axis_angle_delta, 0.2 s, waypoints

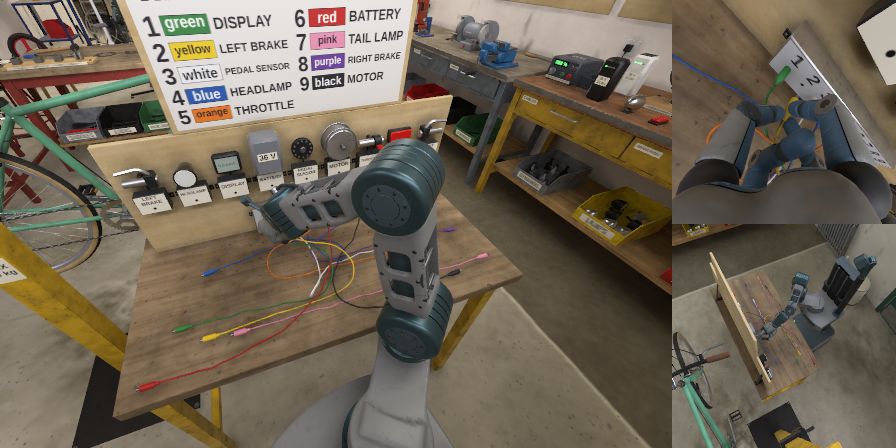R 612 0 100, 64 -8 -76, -12 -99 1, 4, tips 0 -11 157, 21 0 158, 0 11 157, 23 0 98. Base. Head -27 43. Camera 13 125 671, 64 -33 -69, -46 -89 0

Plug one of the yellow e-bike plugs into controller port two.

position: 1.4 -0.4 -2.2; rotation: 0.71 -0.69 -0.15 0.5; gripper: 0.0; thumb: 0.0 0.1 -0.1; index: 0.0 0.0 0.0; middle: 0.0 -0.2 -0.1; ring: 0.0 0.0 0.0
head: 0.2 0.0
